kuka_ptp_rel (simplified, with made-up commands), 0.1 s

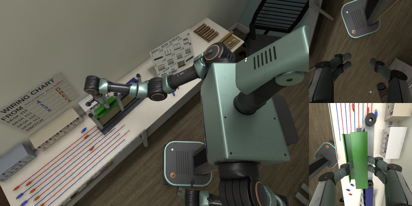R joints 43 -4 61 -4 -103 44, 628 -211 324, 1 -2 -100, 74 -67 2, 27, tips 0 -22 145, 12 22 146, -12 22 146. L joints -49 9 121 9 -75 -17, 127 257 134, -6 -4 -100, -93 36 4, 44, tips 0 31 145, 12 -30 147, -12 -30 147. Torso joints 928. Base. Camera 314 228 1271, 1 -44 -90, -100 -3 0

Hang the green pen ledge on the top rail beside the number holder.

R: PTP_REL {A1 0.14, A2 0.11, A3 -0.44, A4 0.06, A5 0.40, A6 0.07}
R: GRIP(12.6)
L: GRIP(44.4)
